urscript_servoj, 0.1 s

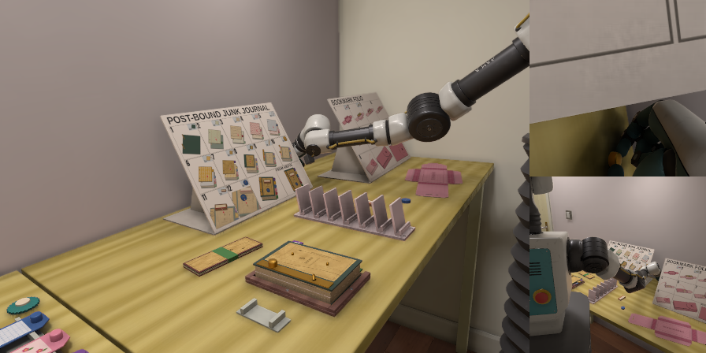R joints 37 37 41 -1 -41 -4, 503 -706 780, -17 -53 -83, 95 -31 0, 2, tips 18 34 106, 18 58 107, 7 44 69, -10 40 61, -21 40 55. Torso joints 307. Base. Camera 690 492 1092, -8 -97 -25, -99 10 -5
servoj([0.6414, 0.6463, 0.7176, -0.0228, -0.7110, -0.0711])
rq_move(249)
set_thumb([0.018, 0.034, 0.106])
set_index([0.018, 0.058, 0.107])
set_middle([0.007, 0.044, 0.069])
set_ring([-0.010, 0.040, 0.061])
set_little([-0.021, 0.040, 0.055])
set_torso([0.307])
set_base([0.000, 0.000, 0.0000])

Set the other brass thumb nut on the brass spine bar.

servoj([0.6353, 0.6531, 0.7432, -0.0130, -0.7322, -0.0752])
rq_move(255)
set_thumb([0.018, 0.036, 0.105])
set_index([0.019, 0.054, 0.105])
set_middle([0.007, 0.044, 0.066])
set_ring([-0.010, 0.040, 0.059])
set_little([-0.021, 0.040, 0.054])
